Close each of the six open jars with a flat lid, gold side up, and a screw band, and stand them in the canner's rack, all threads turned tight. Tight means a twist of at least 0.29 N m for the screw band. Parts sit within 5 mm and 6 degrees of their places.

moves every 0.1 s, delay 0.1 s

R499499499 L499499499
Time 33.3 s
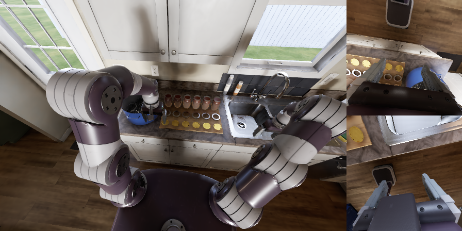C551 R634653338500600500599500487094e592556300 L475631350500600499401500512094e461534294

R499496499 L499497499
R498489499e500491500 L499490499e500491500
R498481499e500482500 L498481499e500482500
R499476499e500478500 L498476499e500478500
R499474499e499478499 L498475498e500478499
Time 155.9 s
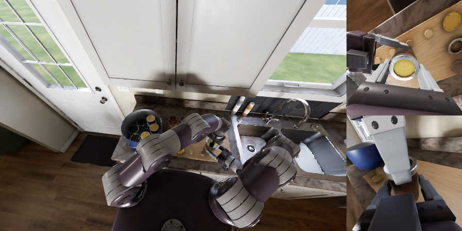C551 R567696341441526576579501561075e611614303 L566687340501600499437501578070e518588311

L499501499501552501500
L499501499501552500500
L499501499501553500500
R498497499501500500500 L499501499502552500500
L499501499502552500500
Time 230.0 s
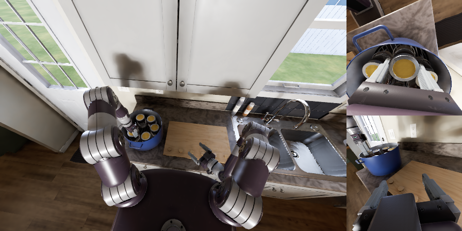C551 R535684333441526576579500561094e592613320 L425690363500600500421500561071e436572329

L501508498
L501505498
L500503499
L500500499
hold
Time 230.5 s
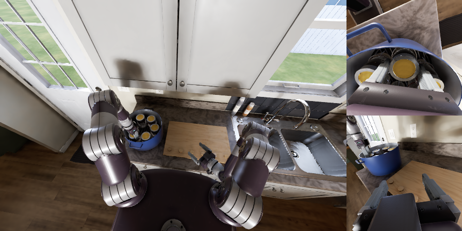C551 R535684333441526576579500561094e592613320 L425696363501600500421501561071e435577332

hold
L500502498500500500510
hold
L500502498
hold
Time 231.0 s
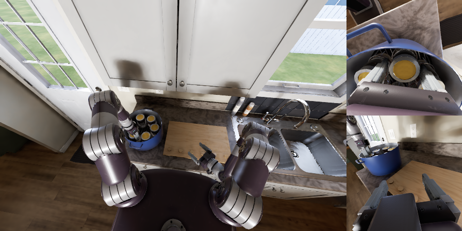C551 R535684333441526576579500561094e592613320 L425697363501600500421501561081e435577332

L500497499
L500488499
L501477499
L502466497
L504460494
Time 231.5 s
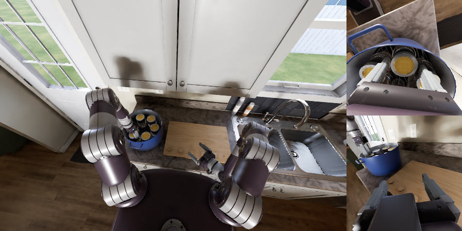C551 R535684333441526576579500561094e592613320 L425690363500600500421500561081e435573330

L512461487
L522465479
L530471472
L534475468
L535478466
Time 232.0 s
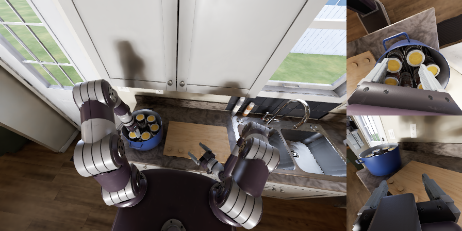C551 R535684333441526576579500561094e592613320 L435671353500600501421500561081e443556318

L533480468
L525485475
L516490483
L508495491
L503498496
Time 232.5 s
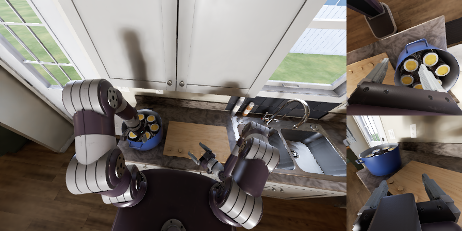C551 R535684333441526576579500561094e591613320 L448663341500600501421499561081e452546305

hold
hold
hold
hold
hold
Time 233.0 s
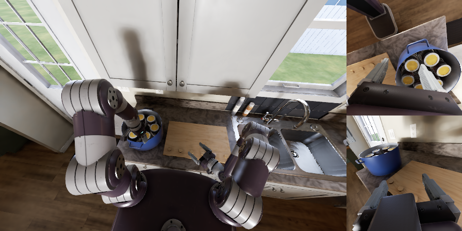C551 R535684333441526576579500561094e591613320 L449663340500600500421500561081e452546304

hold
hold
hold
hold
hold
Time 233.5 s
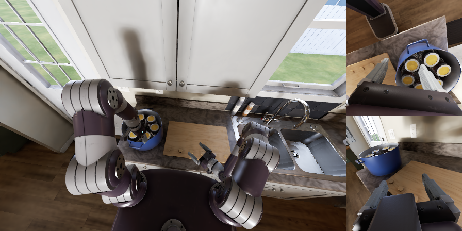C551 R535684333441526576579500561094e591613320 L449663340500600500421500561081e452546304

done
